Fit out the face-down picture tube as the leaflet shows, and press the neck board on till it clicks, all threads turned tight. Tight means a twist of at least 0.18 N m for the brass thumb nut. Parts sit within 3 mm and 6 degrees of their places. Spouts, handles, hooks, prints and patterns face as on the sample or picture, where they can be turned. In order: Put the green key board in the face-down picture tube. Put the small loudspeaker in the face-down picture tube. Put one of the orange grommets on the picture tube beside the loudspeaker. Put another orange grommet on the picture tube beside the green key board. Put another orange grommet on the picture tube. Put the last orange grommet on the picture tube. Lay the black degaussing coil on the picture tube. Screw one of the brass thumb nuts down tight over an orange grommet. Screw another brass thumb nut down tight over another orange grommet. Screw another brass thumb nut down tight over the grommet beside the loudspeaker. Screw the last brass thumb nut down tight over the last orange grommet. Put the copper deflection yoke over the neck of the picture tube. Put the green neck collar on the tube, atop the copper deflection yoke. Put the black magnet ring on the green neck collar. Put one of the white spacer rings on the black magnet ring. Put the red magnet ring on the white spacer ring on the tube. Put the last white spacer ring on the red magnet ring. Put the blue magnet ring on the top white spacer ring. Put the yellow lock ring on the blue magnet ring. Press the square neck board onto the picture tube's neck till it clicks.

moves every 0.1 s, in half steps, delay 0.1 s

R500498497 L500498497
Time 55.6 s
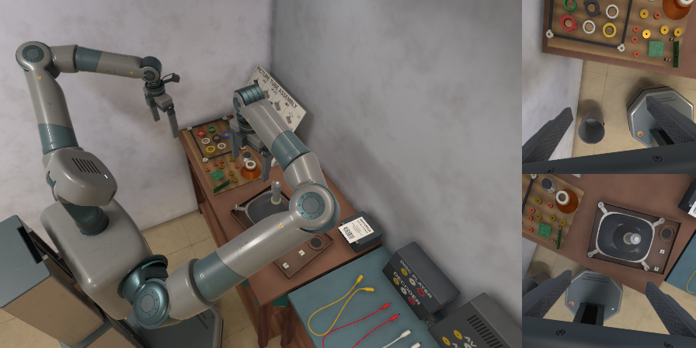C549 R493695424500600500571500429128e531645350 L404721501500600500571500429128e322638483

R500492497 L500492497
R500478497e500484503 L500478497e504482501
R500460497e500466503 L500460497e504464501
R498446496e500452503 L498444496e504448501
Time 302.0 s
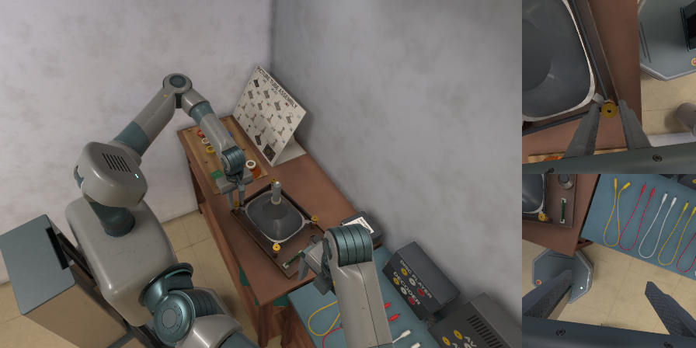C549 R539693318500600500563500423128e546665244 L478765437500600500419500441034e423673497

L497498500500362500500
L497498500500362500500e500506500
L497498500500362500500
L498498499500362500500
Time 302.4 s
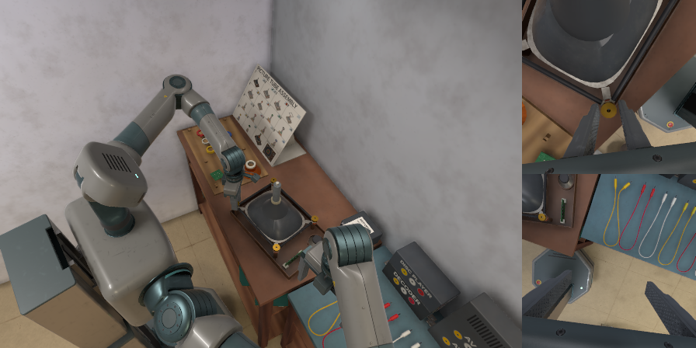C549 R539693318500600500563500423128e546665244 L478765437500600500490500401034e423674498

L498498499500362500500e503506500
L497498500500362500500
L497500500500362500500
L497500500500364500500e498508503
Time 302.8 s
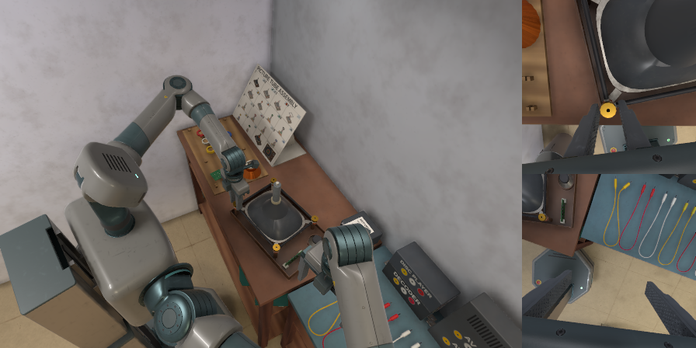C549 R539693318500600500563500423128e546665244 L478765437500600500567500426034e423675498

L497500500500370500500
L497498500500382500500
L497498500500420500500
L497498500500466500485
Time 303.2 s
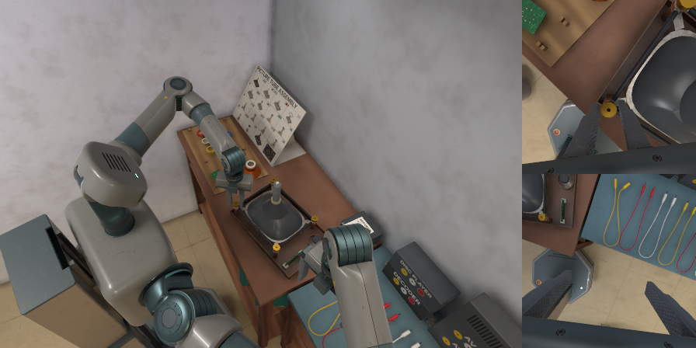C549 R539693318500600500563500423128e546665244 L478765437500600500600500502034e423676498

L497498500500526500500e500496500
L500500500498576499500
L498500499498612499500e501490498
L500500500498630499500
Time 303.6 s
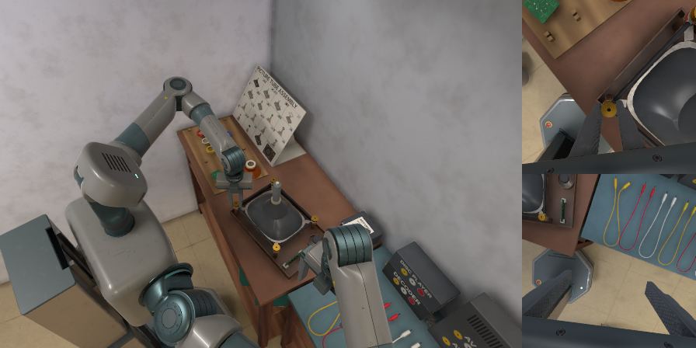C549 R539693318500600500563500423128e546665244 L477765437499600500600501493025e423676498

L500500500498636499490
L500500500498638499500
L500500500498638499500e501494498
L500500500498638499500
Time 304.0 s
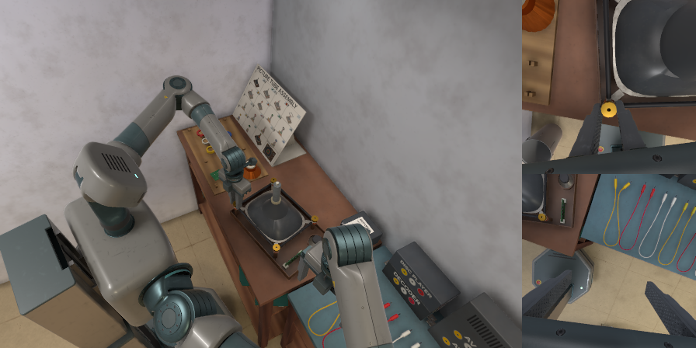C549 R539693318500600500563500423128e546665244 L477765437499600500565501424025e423675498

L500500500498638499500
L500500500498638499500e501494498
L500500500498638499500
L500500497498638499500
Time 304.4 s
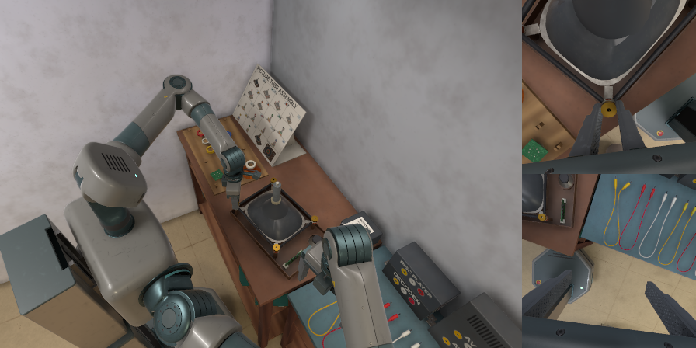C549 R539693318500600500563500423128e546665244 L477765437500600501487501401025e423673497

L500500497497638500500
L500500497497638500500e501494498
L500500497499638502500
L500500497499638502500
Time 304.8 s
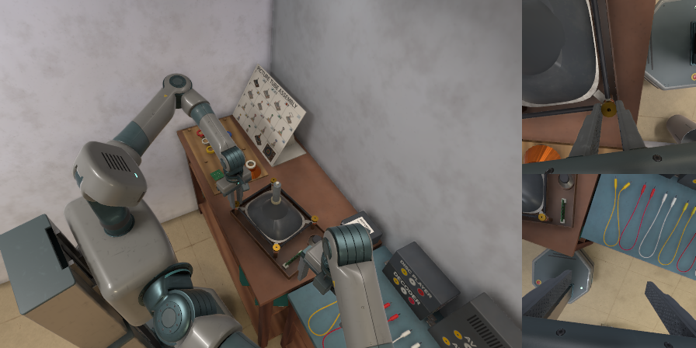C549 R539693318500600500563500423128e546665244 L477765437500600500418501443025e423672497

L500500497499638502500
L500500497499638502500e504494498
L500500497499638502500
L498500499499638502500
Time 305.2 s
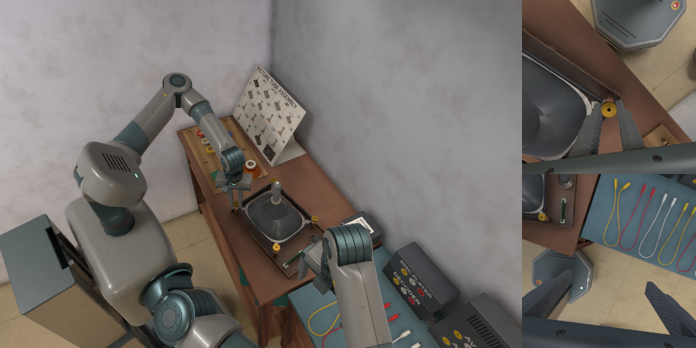C549 R539693318500600500563500423128e546665244 L478765437500600500403500523025e423672497

L498500499500638500500e504494498
L498500499500638500500
L498500499500638500500
L498500499500636500500e504494498
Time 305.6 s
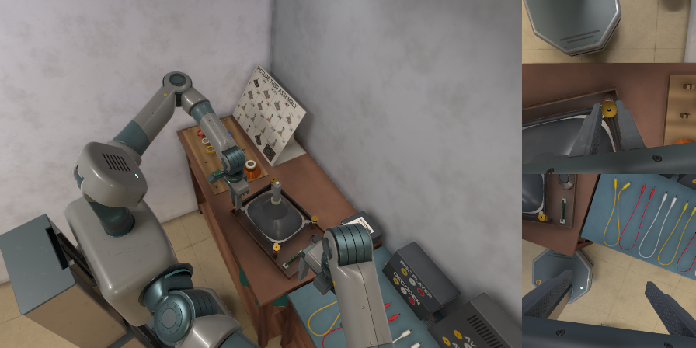C549 R539693318500600500563500422128e546665244 L478765437500600500451500587025e424670497

L498500499500632500500
L498500499500618500500
L498500499500580500500
L498500499500540500500
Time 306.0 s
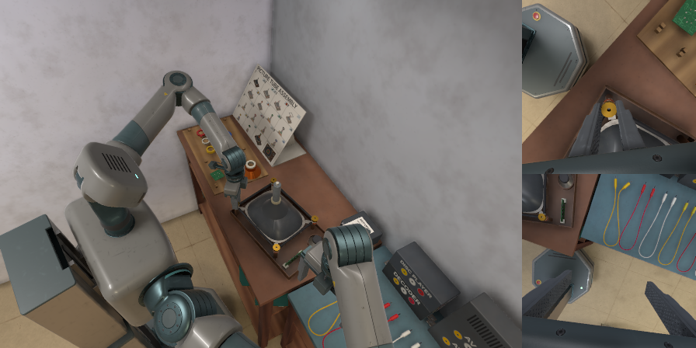C549 R539693318500600500563500422128e546665244 L478765437500600500528500596025e424669496

hold
hold
hold
L498500499501460498510
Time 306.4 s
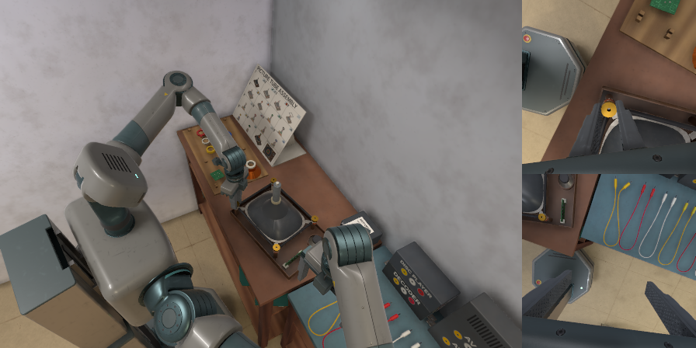C549 R539693318500600500563500423128e546665244 L478765437499600500545501589025e424669496

L498500499501418498509e504500498
L497500500501384498500
L497498500500370500500
L497500500500364500500
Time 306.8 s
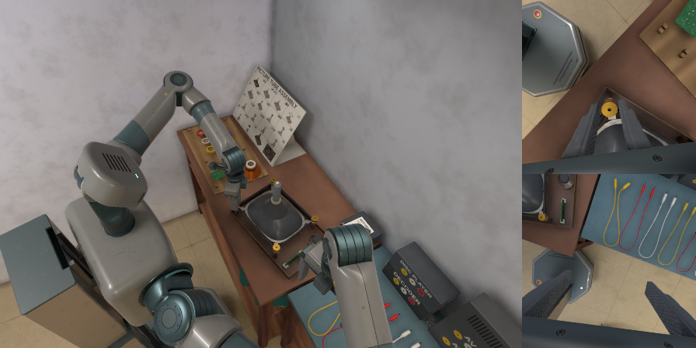C549 R539693318500600500563500422128e545665244 L478765437500600500498500600034e424670497

L497498500500362500500e499508502
L497498500500362500500
L497498500500362500500e500502500
L497500500500362500500
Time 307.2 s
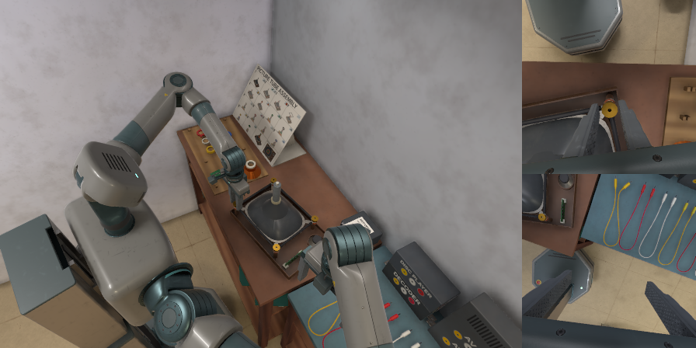C549 R539693318500600500563500423128e546665244 L478765437500600500425500566034e424671497

L497500500500362500500
L497500500500362500500e500506500
L497498500500362500500
L498498499500362500500
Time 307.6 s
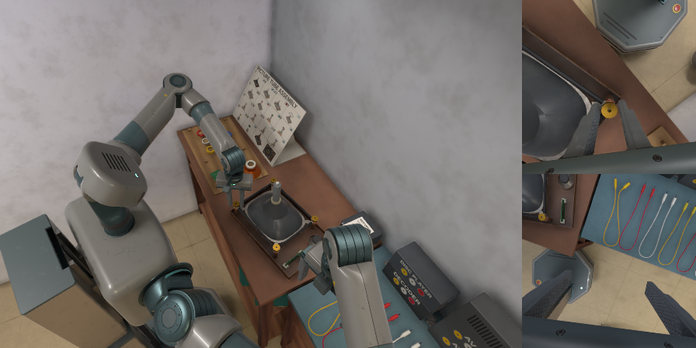C549 R539693318500600500563500423128e546665244 L478765437500600500401500489034e423672497

L498498499500362500500
L497500500500362500500e504506498
L497498500500362500500
L497498500500362500500
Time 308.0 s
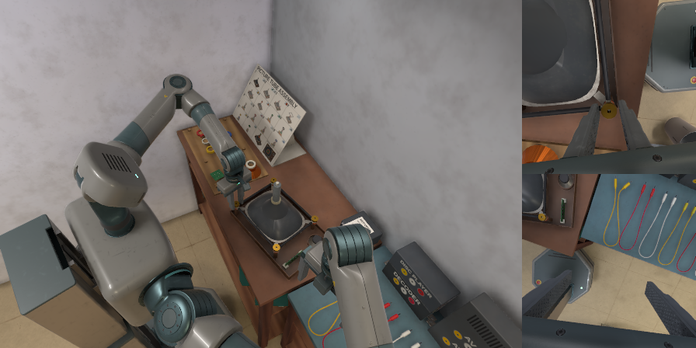C549 R539693318500600500563500423128e546665244 L478765437500600500433500425034e423673497

L497498500500364500500e499508502
L497500500500364500500
L497498500500362500500
L497498500500362500500e499506502
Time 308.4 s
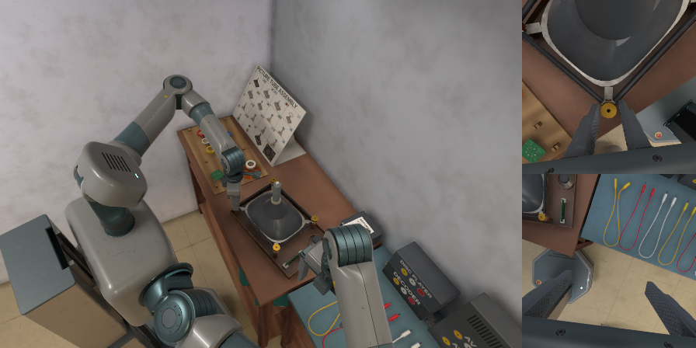C549 R539693318500600500563500423128e546665244 L478765437500600500510500400034e423674497

L497498500500362500500
L497500500500362500500
L498500499500362500500e502508501
L497500500500368500500
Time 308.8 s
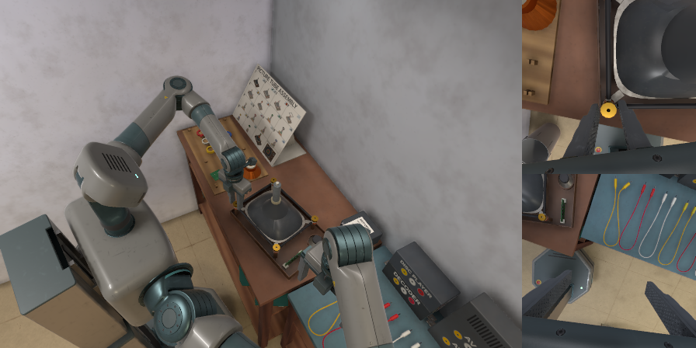C549 R539693318500600500563500423128e546665244 L478765437500600500580500441034e423676498

L497498500500382500500
L497500500498420499500
L497498500498464499485
L497498500500522500500e500494500
